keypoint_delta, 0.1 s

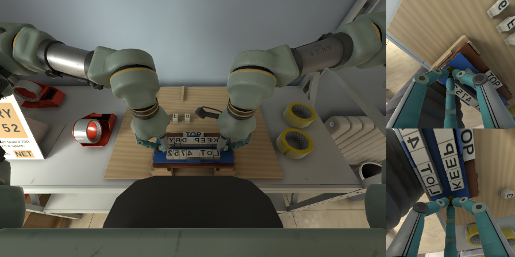R 106 408 236, 1 100 0, 71 -1 70, 8, tips 0 -12 147, 11 6 146, -10 6 146. L -104 407 236, 0 100 0, 25 0 97, 9, tips 0 12 147, 11 -7 146, -11 -7 147. Base. Head 0 54. Camera 1416, 0 81 58, 100 0 0

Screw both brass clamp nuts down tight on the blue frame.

R500500499516500488484500513t500500500i500500500m500500500 L501500500483500495517500506t500500500i500500500m500500501 B500500500
